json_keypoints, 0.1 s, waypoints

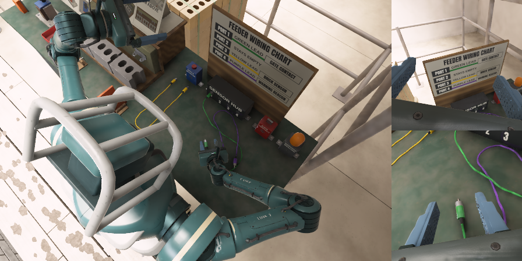R 376 -11 78, 51 64 -57, 78 -62 0, 52. L 388 227 593, 91 -35 -23, -40 -87 -27, 110. Base. Camera 57 -216 1071, 30 26 -92, 66 -75 0
{"right": {"points": [314.8, -88.4, 147.0, 347.6, 11.0, 78.2, 403.9, -33.7, 78.0]}, "left": {"points": [278.5, 268.6, 620.7, 361.3, 170.2, 575.1, 413.8, 283.6, 610.6]}, "base": [0.0, 0.0, 0.000]}

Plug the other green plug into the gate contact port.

{"right": {"points": [311.5, -90.8, 144.6, 344.0, 8.9, 76.1, 400.5, -35.5, 75.9]}, "left": {"points": [278.7, 269.3, 620.9, 361.5, 170.9, 575.3, 413.9, 284.4, 610.8]}, "base": [-0.1, 0.3, 0.000]}
